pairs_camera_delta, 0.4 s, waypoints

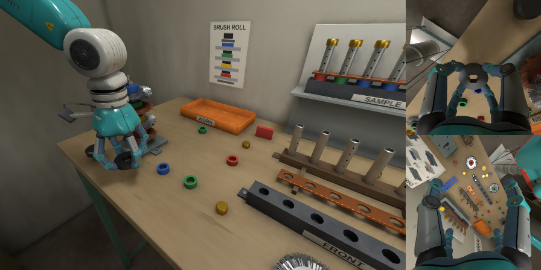R 368 -232 -107, 0 85 52, -89 -24 40, 126, tips 0 -73 123, 72 0 123, 0 72 123, -72 0 123. L -168 52 392, 0 86 51, -76 -33 56, 45, tips 0 30 123, 29 0 123, 0 -29 123, -29 0 122. Base. Head 28 31. Camera 305, 0 -85 -52

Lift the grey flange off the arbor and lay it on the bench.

R: position x=+0 y=+0 z=+0 rotation rx=+0.1 ry=+0.0 rz=+0.0 | L: position x=+0 y=+39 z=+22 rotation rx=+0.1 ry=+1.0 rz=+0.5 grip=-15 thumb thumb_x=+0 thumb_y=-15 thumb_z=-6 index index_x=-23 index_y=+0 index_z=-10 middle middle_x=+0 middle_y=+21 middle_z=-8 ring ring_x=+20 ring_y=+0 ring_z=-8 | base forward=+0 left=+0 turn_left=+0.0 | head pan=-0.2 tilt=+0.0
